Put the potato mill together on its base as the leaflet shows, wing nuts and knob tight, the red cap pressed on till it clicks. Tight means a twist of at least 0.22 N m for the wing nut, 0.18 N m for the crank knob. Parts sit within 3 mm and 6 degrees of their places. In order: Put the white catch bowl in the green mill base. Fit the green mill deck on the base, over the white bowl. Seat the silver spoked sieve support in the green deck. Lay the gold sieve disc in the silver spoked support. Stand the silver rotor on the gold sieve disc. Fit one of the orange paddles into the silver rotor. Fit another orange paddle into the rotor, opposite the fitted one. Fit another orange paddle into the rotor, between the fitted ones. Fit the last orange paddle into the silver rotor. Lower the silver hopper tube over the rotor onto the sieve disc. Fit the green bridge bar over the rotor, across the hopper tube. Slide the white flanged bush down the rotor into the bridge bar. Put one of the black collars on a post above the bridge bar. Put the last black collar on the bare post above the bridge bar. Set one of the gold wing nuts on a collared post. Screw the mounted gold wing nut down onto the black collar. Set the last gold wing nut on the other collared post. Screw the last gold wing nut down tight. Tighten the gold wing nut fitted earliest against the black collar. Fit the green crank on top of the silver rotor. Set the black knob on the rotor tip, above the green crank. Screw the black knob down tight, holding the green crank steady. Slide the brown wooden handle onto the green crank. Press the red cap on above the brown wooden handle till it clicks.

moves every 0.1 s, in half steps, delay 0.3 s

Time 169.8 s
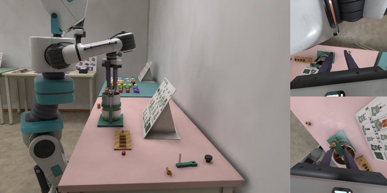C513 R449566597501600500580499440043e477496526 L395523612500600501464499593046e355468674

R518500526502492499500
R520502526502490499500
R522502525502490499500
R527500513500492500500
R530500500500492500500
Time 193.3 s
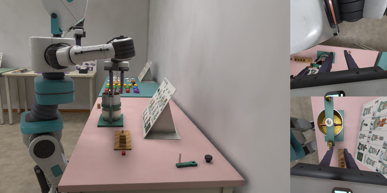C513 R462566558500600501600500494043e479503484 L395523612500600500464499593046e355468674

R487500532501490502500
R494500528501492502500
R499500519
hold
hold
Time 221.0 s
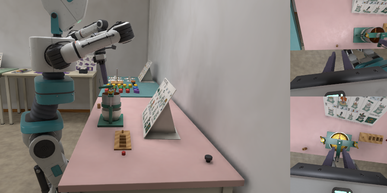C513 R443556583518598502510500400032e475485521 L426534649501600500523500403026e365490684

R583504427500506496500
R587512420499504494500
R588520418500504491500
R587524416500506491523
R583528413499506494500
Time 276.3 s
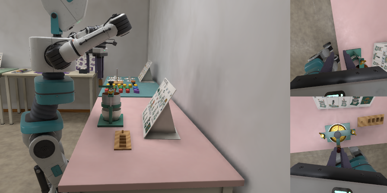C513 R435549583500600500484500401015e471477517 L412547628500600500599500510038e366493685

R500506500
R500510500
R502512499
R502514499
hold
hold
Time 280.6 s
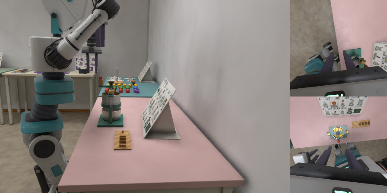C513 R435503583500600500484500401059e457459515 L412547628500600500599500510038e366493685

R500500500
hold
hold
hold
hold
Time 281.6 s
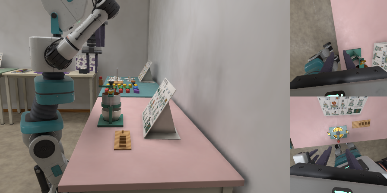C513 R435503583500600500484500401059e457459515 L412547628500600500599500510038e366493685

done
